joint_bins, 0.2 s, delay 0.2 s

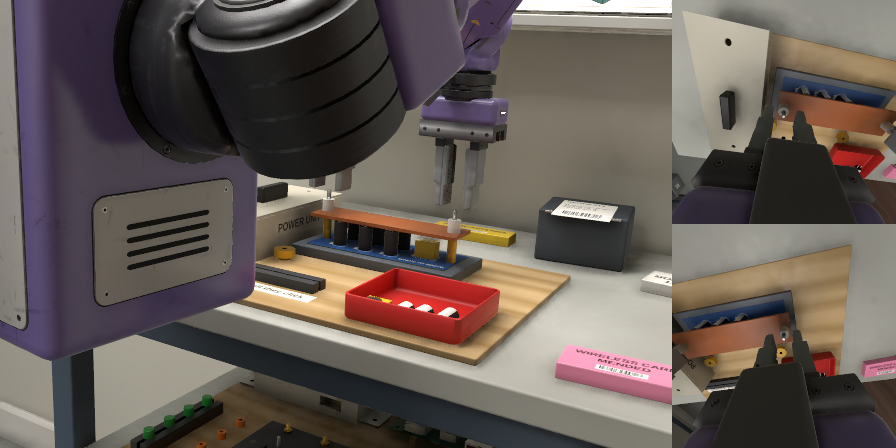R joints 122 8 44 70 -20 -83 57, 587 -75 109, 0 0 -100, 11 -99 0, 25. L joints 132 6 31 80 -10 -73 60, 567 109 106, 0 1 -100, 11 -99 -1, 30. Torso joints 679. Base. Camera -258 -519 288, 78 58 -23, 61 -79 5

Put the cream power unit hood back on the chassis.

144 153 124 166 114 137 132 69 141 146 124 154 116 135 127 82 128 128 128 128
